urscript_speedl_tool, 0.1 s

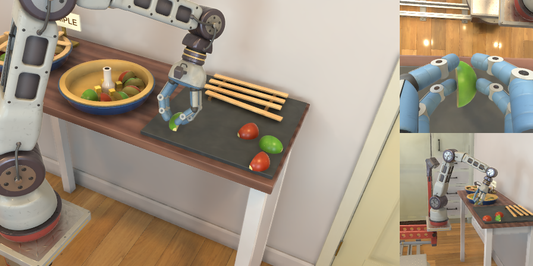R -23 596 863, -25 90 -36, -92 -10 38, 13, tips 19 -15 145, 18 14 145, -18 19 146, -18 -20 147. Base. Camera 683, 4 60 80, 100 -7 0

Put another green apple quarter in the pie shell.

speedl(in_tool([-0.048, 0.091, -0.034, 0.07, 0.02, -0.15]), a=5)
rq_move(230)
set_thumb([0.000, 0.000, 0.000])
set_index([0.000, 0.000, 0.000])
set_middle([0.000, 0.000, 0.000])
set_ring([0.000, 0.000, 0.000])
set_base([0.000, 0.000, 0.00])
